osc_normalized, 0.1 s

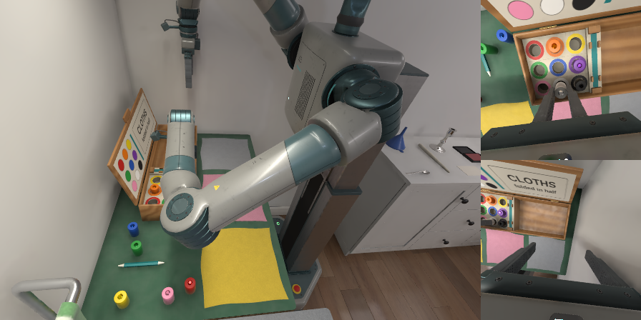R 471 -375 1127, 0 0 -100, 0 -100 0, 128. L 480 13 894, 0 0 -100, 0 -100 0, 30. Camera 429 639 1546, -17 -74 -65, -98 13 12

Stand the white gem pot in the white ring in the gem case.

[0.000, 0.000, 0.000, 0.000, 0.000, 0.000, -1.00, 0.001, -0.001, -0.030, 0.000, 0.000, 0.000, 0.62]
